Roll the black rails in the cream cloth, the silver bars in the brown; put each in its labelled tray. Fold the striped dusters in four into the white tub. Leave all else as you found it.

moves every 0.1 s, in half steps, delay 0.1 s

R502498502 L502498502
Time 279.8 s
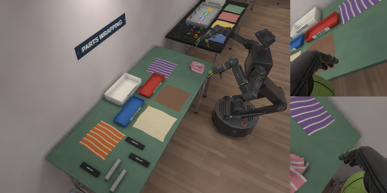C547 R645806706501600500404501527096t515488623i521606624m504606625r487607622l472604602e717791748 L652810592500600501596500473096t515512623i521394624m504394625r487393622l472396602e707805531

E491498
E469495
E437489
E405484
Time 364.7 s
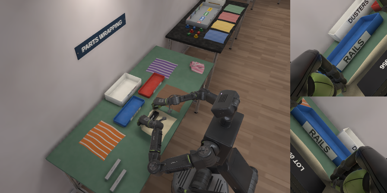C547 R518841526466592520409463519000t516541625i522551626m505547625r487547622l472549609e623821547 L493839488466591521558539428000t515460625i522450626m506451626r488453622l473451609e517816383

R517498490509500515500 L514498489508500516500
R517498490509500515500 L515498491509500515500
R517500490509500515500e522514498 L518500491509502515500
R517502490510500517500 L517500490509500515500
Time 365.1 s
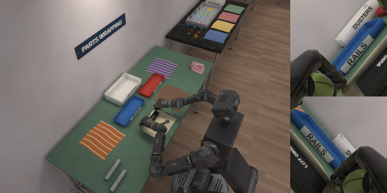C547 R521841525456586527414451516000t516541625i522551626m504547625r487547622l472549609e629825547 L495839486455585528553550432000t515460625i522450626m506450626r488453622l473451609e519820380

R517502490510500517500 L519502489510500517500
R517504490509500515500 L519504489510500517500
R514502492507500512500 L514504492507500512500
R510502494505500509500 L510502494505500509500
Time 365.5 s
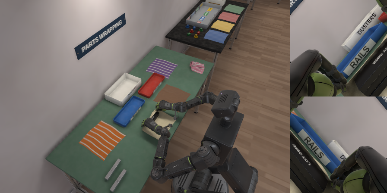C547 R524841523446577533421440511000t516541624i522551626m504548626r487547622l472549609e634829545 L499839484445576534546562436000t515460625i522450626m506450626r488453622l473451609e522825376

hold
R502498499501500502500
hold
hold
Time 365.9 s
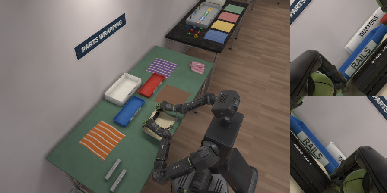C547 R525841522443574534424436510000t516541624i522551626m504548626r487547622l472549609e636831544 L500840484442573536543565437000t515460625i522450626m506450626r488453622l473451609e523827375

Ri497481491
Rt502524488i498489494m500496496r500505500l499505500
Rt500503497i499505500m499509500r500511500l499511501
Rt499488500i499515501m500516501r499516501l500517500
Rt499484501i499514500m500517501r501511500
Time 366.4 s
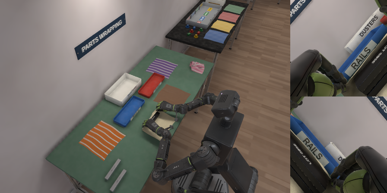C547 R525841522443574534424436510000t516543623i522555626m504552625r487554622l471556610e636831544 L500840484442573535543565437000t515460625i522450626m506450626r488453622l473451609e523827375

Rt499483502i499511499m500512500r500509500l501507499
Rt500493500i500503499m500505499l501505500
R502498499t500499500m500501500
Rl500502500
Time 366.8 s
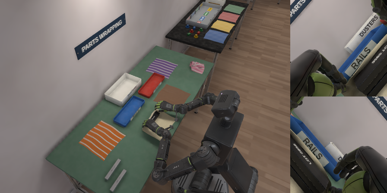C547 R525841522443574534424436510024t515527624i521566625m504566625r487566622l473568610e636831544 L500839484442573535543565437000t515460625i522450626m506450626r488453622l473451609e523827375

hold
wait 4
R501490502499500494500 L495496503497500495500
R501482502494498487500 L488496507493500488500
R499476505493496481500 L481494511490500483500e480470517
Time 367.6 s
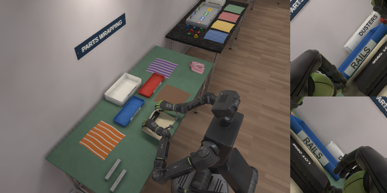C547 R525840522445577534421439511023t515528624i521566625m504566626r487566622l472568609e635830545 L499839484444576534545562436000t515460625i522450626m506450626r488453622l473451609e523826375

R499472510492494475500 L478494514487500480500
R501472513491492473500 L477494512488500477500
R501474513490490476500 L480496510488500477500
R502478518493486476500 L483496510487502480500
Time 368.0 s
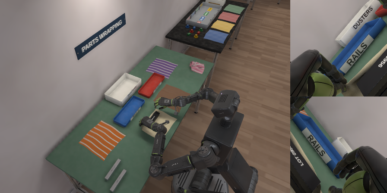C547 R525836525459587526411455510023t515528624i521566625m504566626r487566622l472568609e631821550 L494839487457586527554548431000t515460625i522450626m506450626r488453622l473451609e519820380

R502480522494482478500 L483498510489502481500
R502480527495480480500 L483502510490500483500
R500480531495480480500 L485508509490500483500
R499484533494480478500 L484510508490500483500
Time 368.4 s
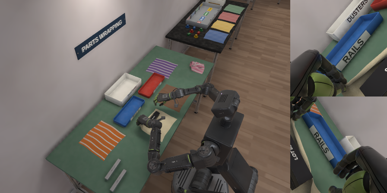C547 R526832530471594517404471499023t515528624i521566625m504566626r487566622l472568609e630811554 L491840489471594519560533427000t515460625i522450626m506450626r488453622l473451609e516815385

R501488532494480478500e492460510 L483508506490500483500
R501490532495480480500 L485510507490500483500
R500492531494480483500 L488510507491500485500
R499496529494478483500 L487512506492500486500
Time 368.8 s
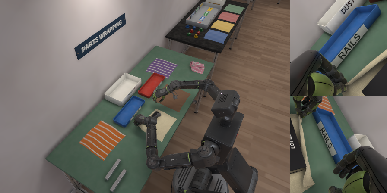C547 R526830538485598509402486485023t515528624i521566625m504566626r487566622l472568609e629803556 L487843491484598511563519425000t515460625i522450626m506450627r488453622l473451609e515812390

R499494529493476485500 L487514506492500486500
R498496527493476485500 L489514505492498486500
R497496525494476487500 L490514504493500488500
R498496520495480489500 L492512502494500490500
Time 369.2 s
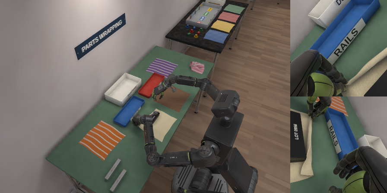C547 R526830544496600502405497468023t515528624i521566625m504566626r487566622l472568609e624800555 L485847492494600504565507424000t515460625i522450626m506450627r488453622l473451609e515810395

R500496512498488492500 L496508500496500493500
R501498506500494496500 L499502498
R503498501500498500500
hold
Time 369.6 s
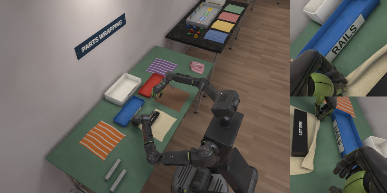C547 R526830547500600500408500460023t515528624i521566625m504566626r487566622l472568609e619799554 L484849493498600502565502424000t515460625i522450626m506450627r488453622l473451609e515810397

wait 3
L501498497
hold
L501498497
hold
hold
R494506483500498500500t500505500i500495500m500494500r500494500l500495500
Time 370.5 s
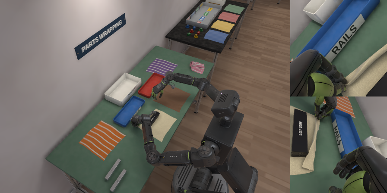C547 R526830547500600500408500460023t515528624i521566625m504566626r487566622l472568609e619799554 L484849492498600502565503424000t515460625i522450626m506450627r488453622l473451609e515810397

R489518467500496500500 L501498497
R487528452502494499500t500505500i500495500m500494500r500494500l500495500
R484532447500492500500t500505500i500495500m500494500r500494499l500494500
R487534452500490500500t500504500i500495500m500494500r500494500l500495500
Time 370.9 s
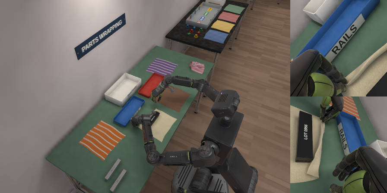C547 R523835539500600500410500457012t515533624i521561625m504560626r487560622l472563609e617801553 L484849492498600502565503424000t515460625i522450626m506450627r488453622l473451609e515810397

R493536462500492500500t500504500i500495500m500494500r500494500l500494500
R499532475501496502500t500505500i500495500m500494499r500495500l500494500
R501532483500498500500t500505500i500495500m500495499l501495500 L502498499
R503530489t500505500i500495500r500498500e501510497
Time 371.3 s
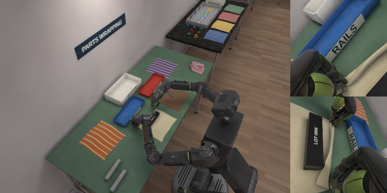C547 R522843532500600500412500452001t515538625i521555626m504552625r487552622l472555609e615805551 L484849492498600502565503424000t515460625i522450626m506450627r488453622l473451609e515810397

R504528491t500503499i500497499e502508499
R503520493t501514495i499492497m500496499l500499500
R502514496t503526488i499486494m501493497
Rt503528486i499484493m501493496
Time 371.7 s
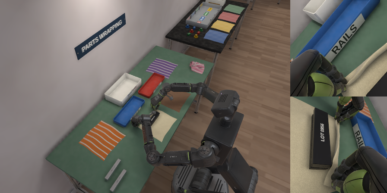C547 R522849530501600500412500452000t515543624i521552625m504549625r487551622l473553609e616807550 L484849492498600502565503424000t515460625i522450626m506450627r488453622l473451609e515810397

Rm501493496r500496500l500496500
Rt505529484i497481491m500491496
Rt505528484
hold
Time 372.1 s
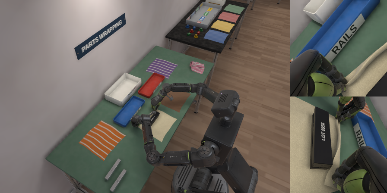C547 R522850530501600500412500452000t514547622i521553626m503548625r487548622l472549610e616808550 L484849492498600502565503424000t515460625i522450626m506450627r488453622l473451609e515810397

Rt505527485i497479490m502493496
Rt505525486
hold
Rt503505498i498491496m502500499r500504500l500504500
Rt502500499i499494498m501501500
R501500497t501498500i500495499m501502500 L502500499
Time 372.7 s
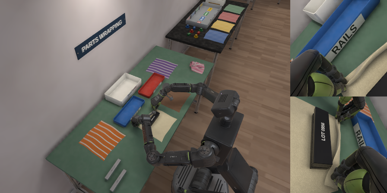C547 R522850530501600500412500452000t514550622i522554626m503547624r487549622l473551609e616808550 L484849492498600502565503424000t515460625i522450626m506450627r488453622l473451609e515810397

Rt500496500i500495499m500502501
R503502498t501509496i499488496m500497499r500496500l500496500 L501502497
Rt503521489i497482492m501493497l500496500 L501502497
R502500499t504527485i497479490m501492496
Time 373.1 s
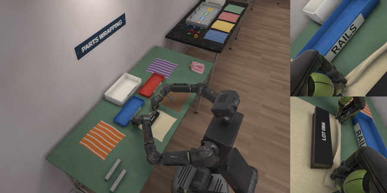C547 R522850530501600500412500452000t515548621i523552626m504546624r487549622l472551610e616808550 L484850492498600502565503424000t515460625i522450626m506450627r488453622l473451609e515810397

Ri496481491
hold
Rt506525487i499480491
Ri499479490
hold
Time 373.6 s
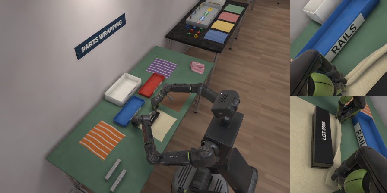C547 R522850530500600500412500452000t513551621i520552626m502547624r487547622l472549609e616808550 L484850492498600502565503424000t515460625i522450626m506450627r488453622l473451609e515811397

Rt506524486
hold
hold
hold
hold
Rm503491495
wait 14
L500500500499500498500t504467484i498517492m499510494r500497500l499497501
R501500497 Lt502487494i499502498m498498498r499488501l498492501
L500500500t501509499i500486501m498487499r499484500l498480501
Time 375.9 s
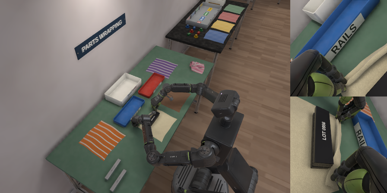C547 R522850530500600500412500452000t513553621i521551626m502547625r487547622l472549609e616808550 L484850492499600502565502424000t514460625i521450626m506450627r488453622l473451609e515810397

R502502499 L498500501t501516499i500482500m498483499r500482501l500480500
L498498501500500500500t501519500i500481499m499483499r501490499
R502500499 Lt500512500i500485498m499491500r501492499l502494499
R497500499 L499498503t500504500i500491498m500497500
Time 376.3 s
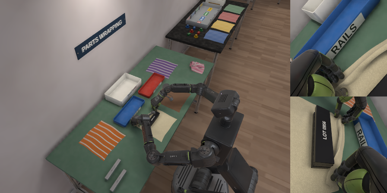C547 R522851530501600500412500452000t513553621i521551626m502547625r487547622l472549609e616809550 L483850493499600501565501424023t515472624i521434626m504434625r487434622l472430610e515810398

R494500501 Li500500501
R491500505 L498498501t500495500i500499501r500501500l500502500
R488500507 Lt501484497i500505500m500503499
R485500509 L498500501t502474492i500510498m500506498
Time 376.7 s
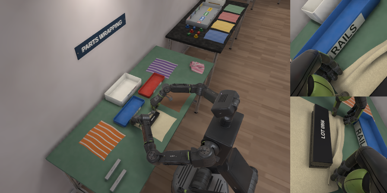C547 R521852531501600500412500452000t513553621i521551626m502547625r487547622l472549609e615809550 L483850493499600501565501424031t515476624i521427625m504431625r488431621l473429609e515810399

R483500510 Lt503473490i500513497m500507498r500501500
R483500510 Lt499513503i500500501m500497501r500499500l500498500
R483498510501500502500 L502498499m500495502
R483498510 L502500499
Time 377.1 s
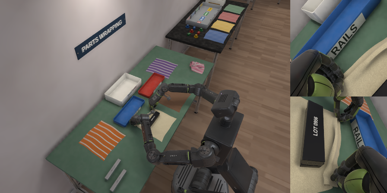C547 R517852534501600500412500452000t513553621i521550626m502547625r487547622l472549609e611808548 L483850494499600501565501424000t517452618i521437623m504436624r488432621l473430609e515810399

R483498510 L502502499
R483500510 Lt500505501
R483500510 Lm500499501
R483500510 Lt500505501
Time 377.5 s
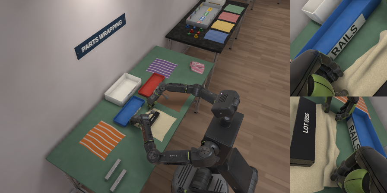C547 R513852536500600500412500452000t513553621i521550626m502547625r487547622l472549609e607808546 L483850494499600501565502424026t515473624i521431625m504432625r488431621l472429609e515810400

R483502510 L501502497m500499500
R485500509 Lt500505500m500498500
R488500507
R491500505 Lm500499500
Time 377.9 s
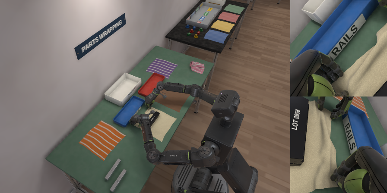C547 R509852539500600500412500452000t513553621i521550626m502547625r487547622l472549609e602807543 L482850494499600501565502424028t515475624i521431625m504431625r488431621l472429609e515810400

R497500502 Lm500501500
hold
R500500500 Lt500502501
hold
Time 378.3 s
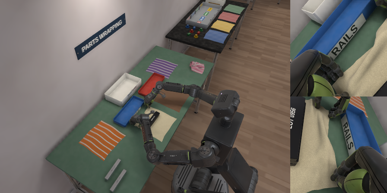C547 R507852540500600500412500452000t513553621i521550626m502547625r487547622l472549609e601806542 L482850494499600501565502424030t515476624i521431625m504431625r488431621l472429609e515810400

hold
Lt500501501
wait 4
Lt500501500
hold
Lt501501499
R502498499t506521488i498482492m503493496r500501500l500501500 L503500498t500496499i500501500m500501500r500505500l500506500
R502492499500498500500t504506495i499493496m502500498r500507500l500506500 L502494499500504500500t501487497i500505499m500503499
